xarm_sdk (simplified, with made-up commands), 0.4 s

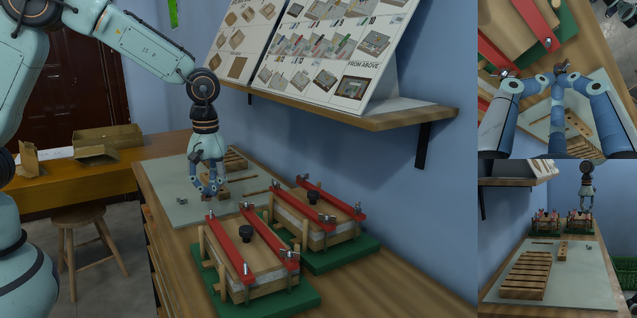R 388 -260 158, 0 1 -100, -8 100 1, 1, tips 0 -11 146, 6 4 145, -5 3 145. Base. Camera -61 -865 513, 63 69 -35, 73 -68 -4
arm.set_servo_cartesian([388.4, -259.6, 158.2, 179.6, -0.2, -175.3])
arm.set_gripper_position(3)
arm.move_thumb(0.0, -11.3, 145.6)
arm.move_index(6.5, 3.8, 144.7)
arm.move_middle(-5.0, 3.3, 145.2)
base.move(0.0, 0.0, 0.0)

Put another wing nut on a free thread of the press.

arm.set_servo_cartesian([381.7, -270.2, 163.7, 179.7, -0.5, -170.0])
arm.set_gripper_position(0)
arm.move_thumb(1.0, 0.7, 139.6)
arm.move_index(-7.0, -4.0, 136.0)
arm.move_middle(7.0, -7.7, 136.2)
base.move(0.0, -0.1, 0.0)
